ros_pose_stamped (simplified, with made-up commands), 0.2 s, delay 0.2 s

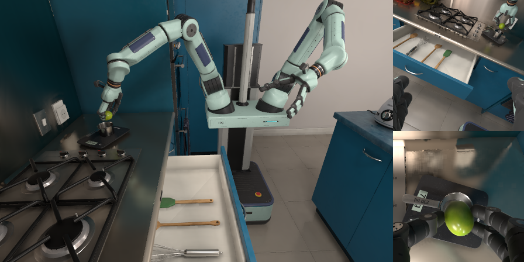R 369 -780 291, -21 -43 -88, -97 23 12, 39, tips 0 -32 176, 15 28 178, -15 31 178. L 504 7 390, 15 -81 -57, -88 -37 30, 152, tips 0 92 177, 15 -91 178, -15 -91 178. Camera 1334 -354 681, -89 2 -46, 3 100 -2
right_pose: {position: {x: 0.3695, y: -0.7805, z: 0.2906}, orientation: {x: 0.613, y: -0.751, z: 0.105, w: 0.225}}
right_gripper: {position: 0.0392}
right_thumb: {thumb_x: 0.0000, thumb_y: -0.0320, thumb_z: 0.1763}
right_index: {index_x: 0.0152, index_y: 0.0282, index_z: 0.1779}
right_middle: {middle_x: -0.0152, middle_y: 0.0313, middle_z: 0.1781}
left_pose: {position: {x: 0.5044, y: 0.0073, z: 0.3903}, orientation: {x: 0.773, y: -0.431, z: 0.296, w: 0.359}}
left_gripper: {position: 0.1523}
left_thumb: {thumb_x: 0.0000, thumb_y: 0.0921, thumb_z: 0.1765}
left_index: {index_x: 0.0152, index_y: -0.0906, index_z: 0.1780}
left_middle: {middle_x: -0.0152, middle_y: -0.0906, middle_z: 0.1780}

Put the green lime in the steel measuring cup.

right_pose: {position: {x: 0.3675, y: -0.7873, z: 0.2859}, orientation: {x: 0.616, y: -0.748, z: 0.106, w: 0.224}}
right_gripper: {position: 0.0248}
right_thumb: {thumb_x: 0.0000, thumb_y: -0.0233, thumb_z: 0.1742}
right_index: {index_x: 0.0152, index_y: 0.0227, index_z: 0.1767}
right_middle: {middle_x: -0.0152, middle_y: 0.0237, middle_z: 0.1762}
left_pose: {position: {x: 0.5041, y: 0.0076, z: 0.3905}, orientation: {x: 0.773, y: -0.431, z: 0.296, w: 0.359}}
